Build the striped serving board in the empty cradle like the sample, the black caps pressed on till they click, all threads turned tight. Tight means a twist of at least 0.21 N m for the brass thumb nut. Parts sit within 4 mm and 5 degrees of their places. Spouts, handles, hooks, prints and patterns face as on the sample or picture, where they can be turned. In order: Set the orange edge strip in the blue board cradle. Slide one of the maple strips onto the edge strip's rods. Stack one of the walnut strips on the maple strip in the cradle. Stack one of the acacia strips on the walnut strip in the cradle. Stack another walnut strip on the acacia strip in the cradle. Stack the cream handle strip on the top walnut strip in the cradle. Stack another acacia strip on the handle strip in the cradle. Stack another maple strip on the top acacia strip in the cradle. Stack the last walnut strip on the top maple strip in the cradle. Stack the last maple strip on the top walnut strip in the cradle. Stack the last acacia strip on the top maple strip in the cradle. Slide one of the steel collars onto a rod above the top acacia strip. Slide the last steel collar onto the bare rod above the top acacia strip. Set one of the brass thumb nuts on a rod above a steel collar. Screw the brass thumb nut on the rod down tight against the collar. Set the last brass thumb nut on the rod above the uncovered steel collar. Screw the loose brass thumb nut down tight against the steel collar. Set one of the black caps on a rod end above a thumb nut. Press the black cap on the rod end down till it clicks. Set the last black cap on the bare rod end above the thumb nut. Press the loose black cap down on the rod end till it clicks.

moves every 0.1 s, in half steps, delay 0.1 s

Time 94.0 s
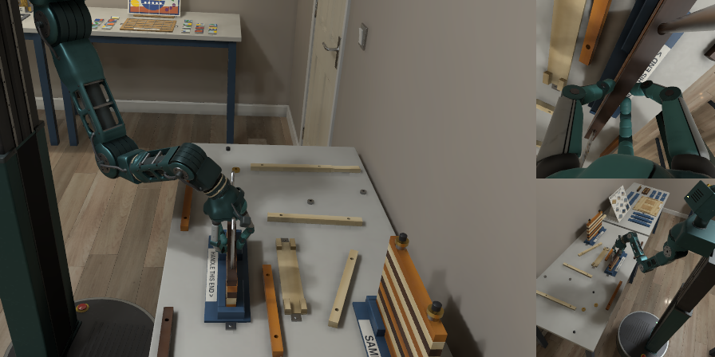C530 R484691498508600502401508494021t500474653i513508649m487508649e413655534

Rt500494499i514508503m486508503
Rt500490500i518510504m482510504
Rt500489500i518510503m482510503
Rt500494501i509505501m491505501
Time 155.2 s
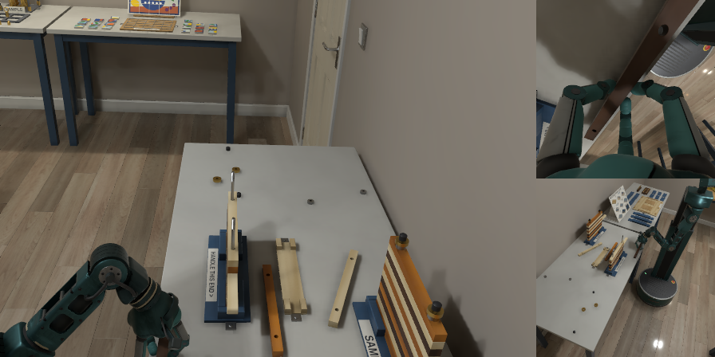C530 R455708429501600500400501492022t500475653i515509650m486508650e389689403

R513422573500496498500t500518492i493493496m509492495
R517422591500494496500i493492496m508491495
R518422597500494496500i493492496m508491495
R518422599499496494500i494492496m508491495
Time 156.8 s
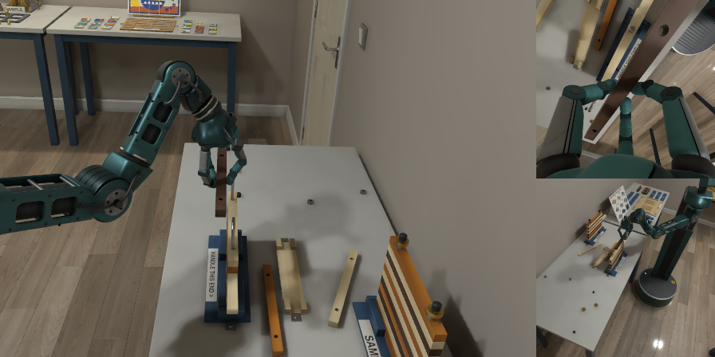C530 R478644495505600500400505492022t500475653i515509650m486508650e427632457

R507524507i498489497m503488496
R500520500i498489497m503488496
R498510498i498489497m503488496
Ri498489497m503488496
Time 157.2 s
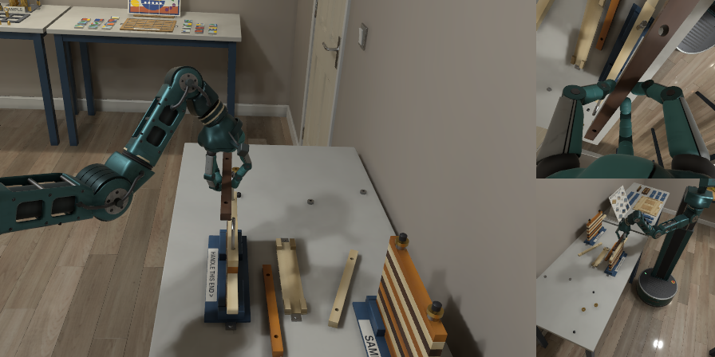C530 R481648497505600501400505493022t500475653i515509650m486508650e427633457

Ri498489497m503488496
Rt500520491i498489497m503488496
R502500500i498489497m503488496
R506502501i498489497m503488496
R510504501i499489497m503488496
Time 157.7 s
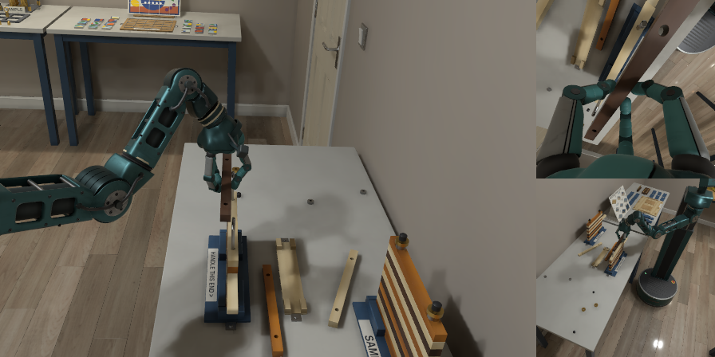C530 R481648497505600501400505493022t500475653i515509650m486508650e427633457

R510504501t500520490i499489497m503488496
R510504501i499489497m503488496
R510504501502500500500i499489497m503488496
R510504501i499489497m503488496
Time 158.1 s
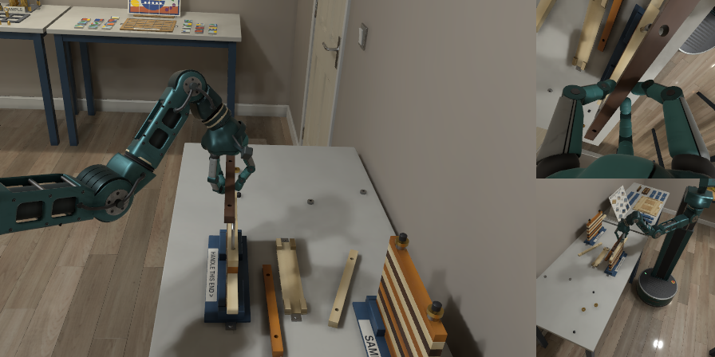C530 R483650498505600501400505493022t500476652i515509650m486508650e428633456

R508504499502498498500i499489497m503488496
R504506500i499489498m503488496
R500510500500500500500i499489498m503488496
R500512500i498489497m503488496
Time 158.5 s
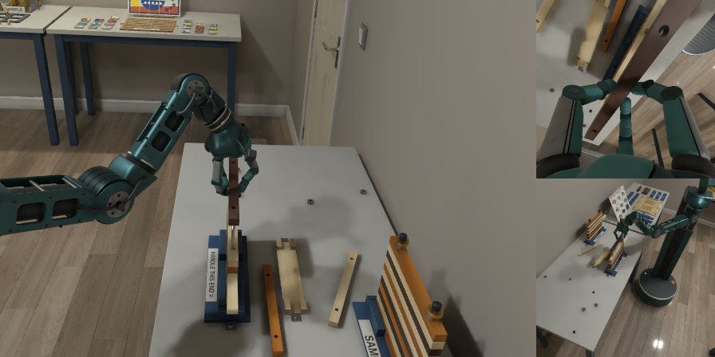C530 R485651498506600502400506493022t500476652i515509650m486508650e428634456

R500510498i498489497m503488496
R500510498i498489497m503488496
R500510500i498489497m503488496
R498510500i498489497m503488496
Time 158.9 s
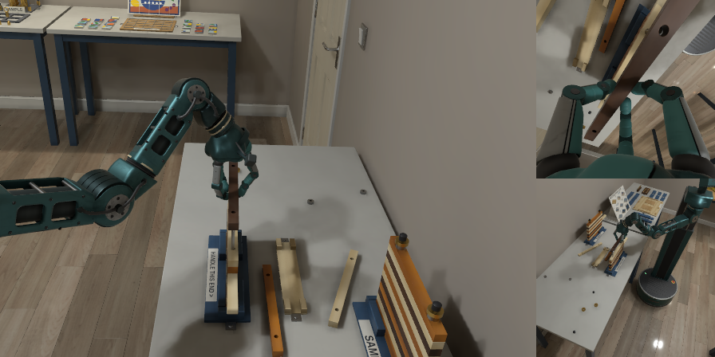C530 R485653498505600502400505493022t500476652i515509650m486508650e428635455

R498508500i498489497m503488496
Ri498489497m503488496
Ri498489497m503488496
Ri498489497m503488496
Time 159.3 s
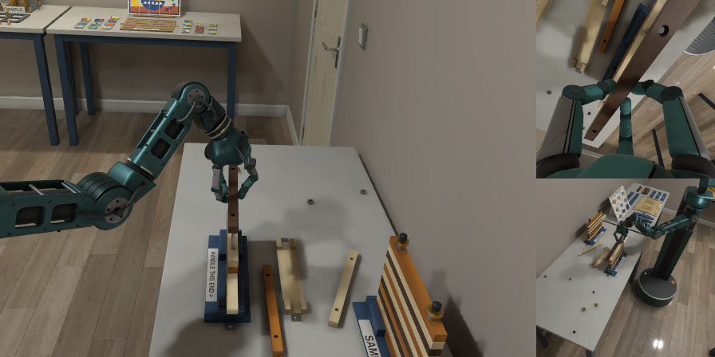C530 R484655498505600502400506493022t500476652i515509650m486508650e427636455

Ri498489497m503488496
R500504500i498489497m503488496
R500518500i498489497m503488496
R500536500i498489497m503488496
R500552500i498489497m503488496
R500558500i498489497m503488496
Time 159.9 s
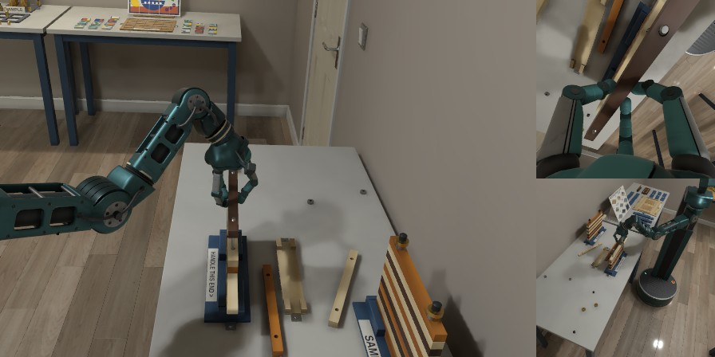C530 R485659498505600502400505493022t500476652i515509650m486508650e427639454

R498550498i498489497m503488496
R498538498i498489497m503488496
R500526500i498489497m503488496
R500516500i498489497m503488496
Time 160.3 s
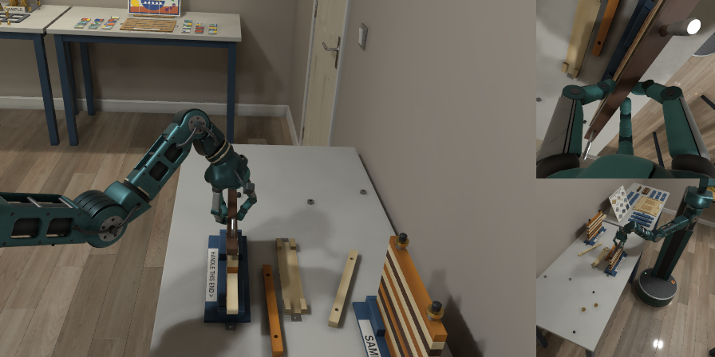C530 R484670497505600502400505493022t500476652i515509650m485508650e425645452

Ri498489497m503488496
R500502500i498489497m503488496
Ri498489497m503488496
Ri498489497m503488496
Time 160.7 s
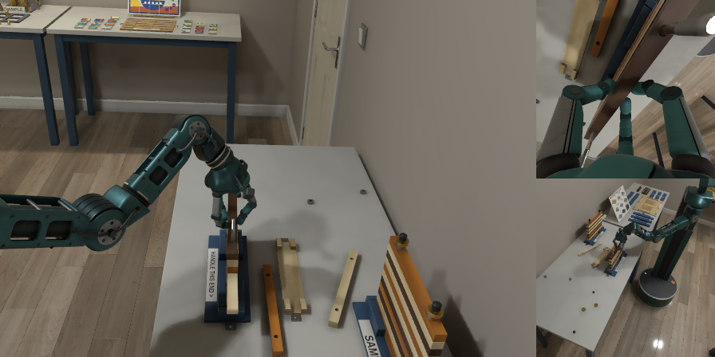C530 R485673498505600502400505493022t500476652i515509650m485508650e424646451

Rt500512495i498495498m503494498
Rt500502500i500499500m500499500
Rt500499500i501500500m499500500
Rt500499500i502501500m499501500
Rt500499499i502501500m498501500
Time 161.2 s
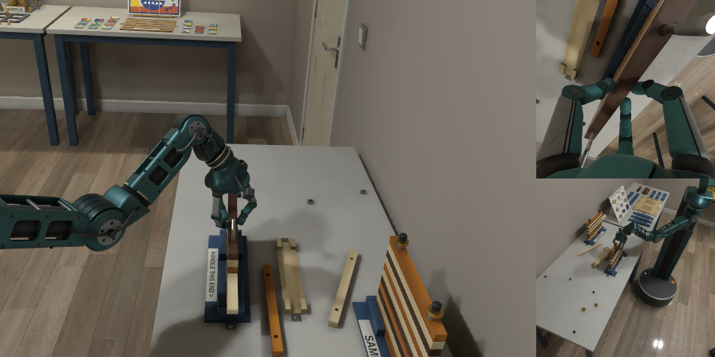C530 R484673498505600502400506493025t500473653i516509650m485509651e424646452

Rt500499499i503502500m497502500
Rt500494499i509505501m490506501
Rt500492500i510506502m488507502
Rt500495500i509505502
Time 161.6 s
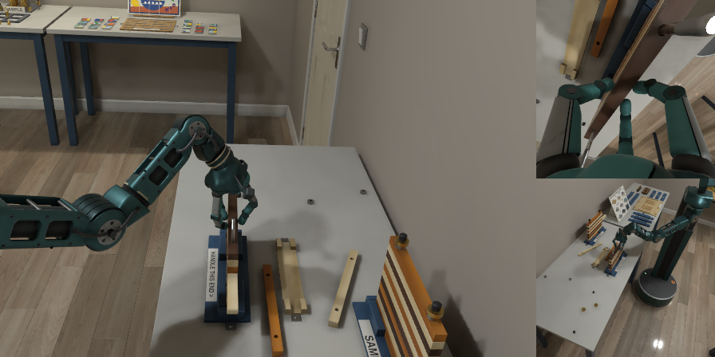C530 R485673498505600502400506493032t500471652i519511650m481511651e424646451

Rt500499500
R500494500t500501500
R500480500
R500466498500502500500i501501500
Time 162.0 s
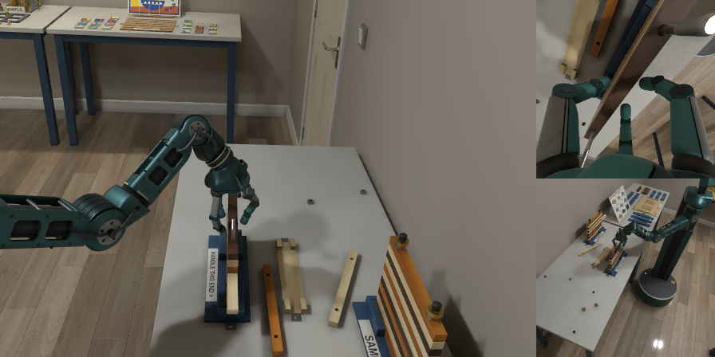C530 R485672498505600502400506493049t500466652i528516652m472516652e425645452

R502462496500510502500
R505464493500520502500
R511470491500532504500
R513476489499540506500
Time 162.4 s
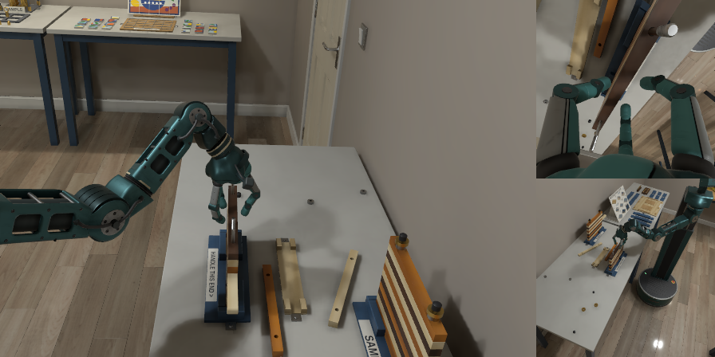C530 R485664496505600502400504504050t500466652i529517652m472516652e427638454

R515480486498544504500
R513482487498542504500
R511484487500534504500
R509486491500526502500
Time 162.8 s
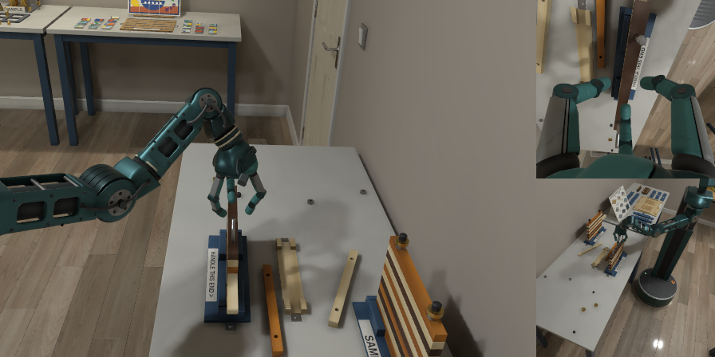C530 R488660494501600500405501532050t500466652i529517652m472516652e430630455

R505492493498518500500
R502494496498512500500
hold
hold
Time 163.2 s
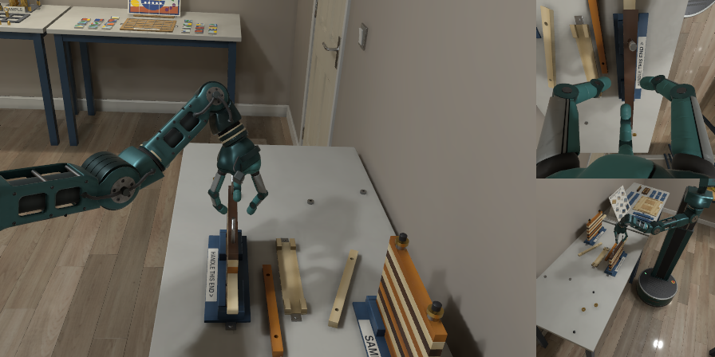C530 R489658492500600500411500546050t500466652i529517652m472516652e431625456

R500500500
B504500497
B511500491
B520500483
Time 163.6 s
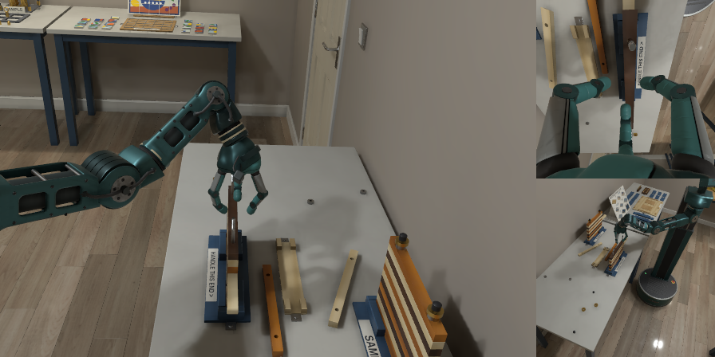C530 R490658492500600500412500547050t500466652i529517652m472516652e432625458

B530499475
R501504506 B539499468
R502502504 B546498463
R502502502 B552498458
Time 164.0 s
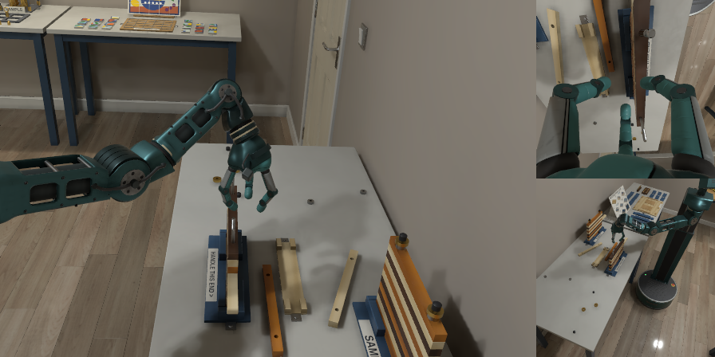C530 R496658496500600500415500553050t500466652i529517652m472516652e436625465

B557498454
B562497450
B565497446
B568496445
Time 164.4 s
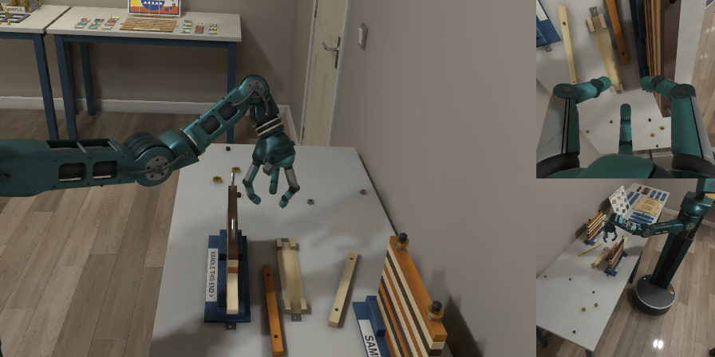C530 R510658503500600500423500564050t500466652i529517652m472516652e446625480

B568496445
B567496446
B565497449
B562497451
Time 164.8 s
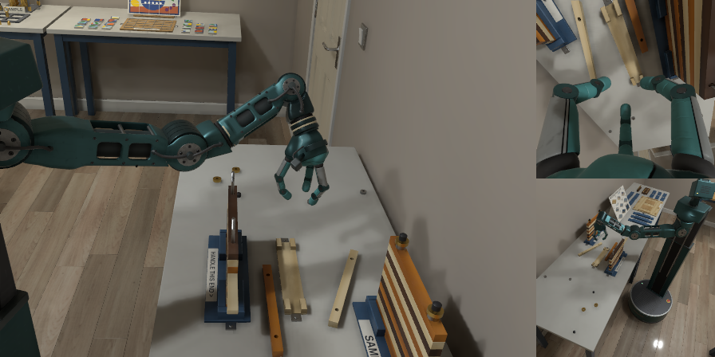C530 R529658508500600500435500576050t500466652i529517652m472516652e461625496

B558497453
B552497458
B546498464
B538498471
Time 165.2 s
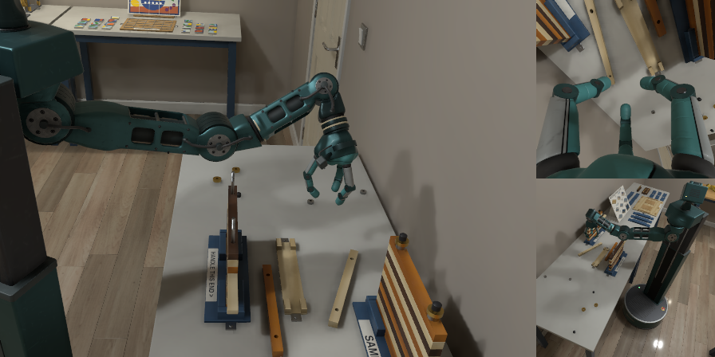C530 R545658510500600500447500585050t500466652i529517652m472516652e477625509

B530499477
B521499484
R496496500 B512499491
hold
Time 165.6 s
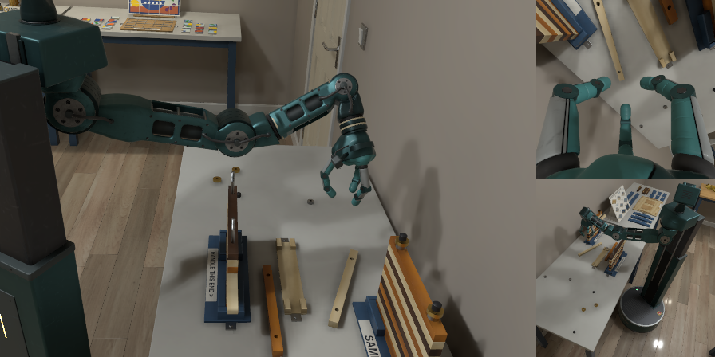C530 R554658511500600500454500589050t500466652i529517652m472516652e485625515

R498498498
hold
hold
hold
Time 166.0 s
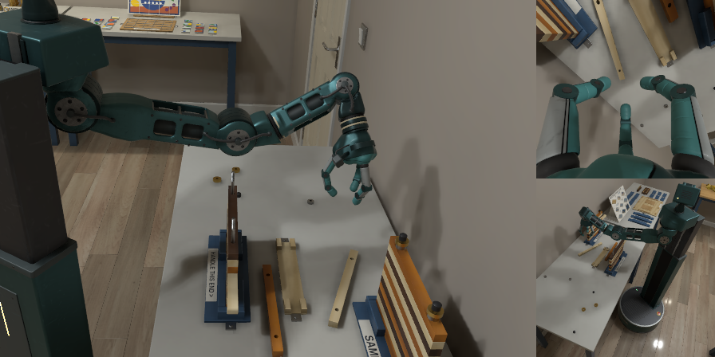C530 R554658511500600500454500589050t500466652i529517652m472516652e486625515

hold
hold
hold
R499508494500494500500 B500500500
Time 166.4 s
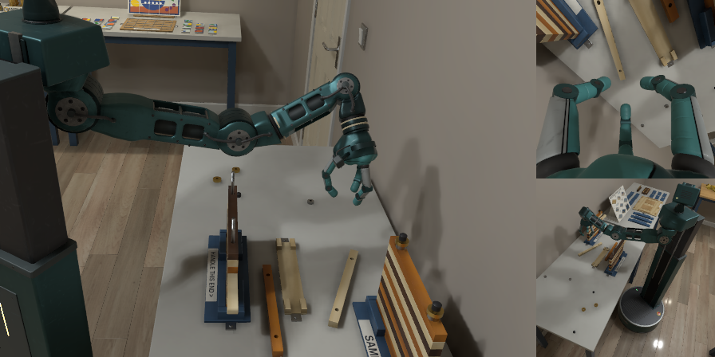C530 R554658511500600500454500589050t500466652i529517652m472516652e486625515

R501520486500484502500
R502534478500474502500
R503546470502466504500
R502560462502456504500
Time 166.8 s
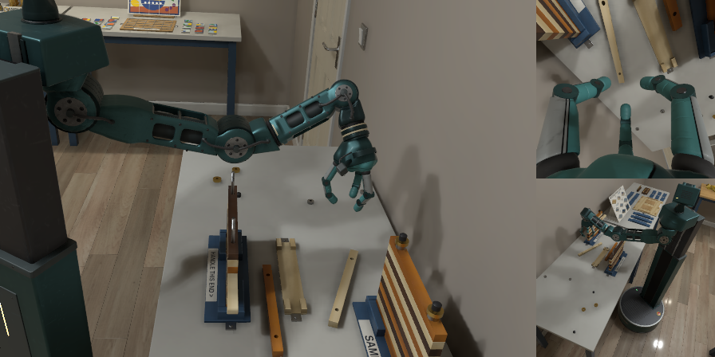C530 R554662508499600500445500583050t500466652i529517652m472516652e485630513

R502568456504450504500
R502574456504448504500
R502576456504448504500
R502580462504454504500
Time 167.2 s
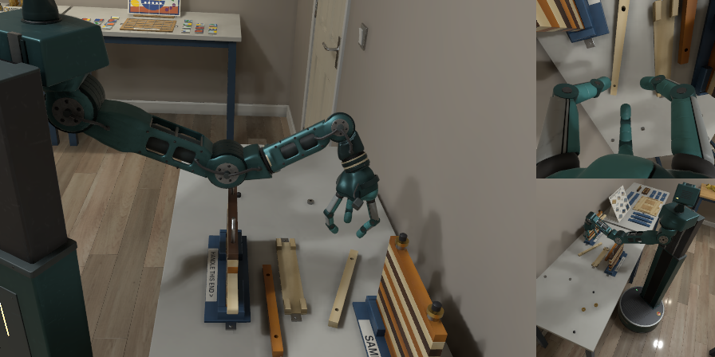C530 R555677499495600501419495558050t500466652i529517652m472516652e481642504

R503580468504462504500
R500570480504476502500
R499558490502488500500
R500542498
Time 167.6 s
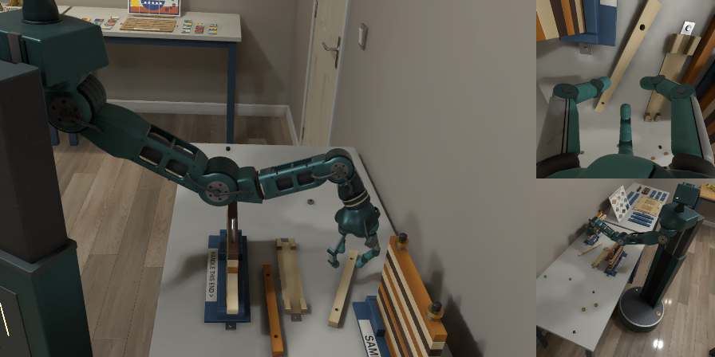C530 R555695492492600503405491532050t500466652i529517652m472516652e478649497

R500528500
R500514500
hold
hold
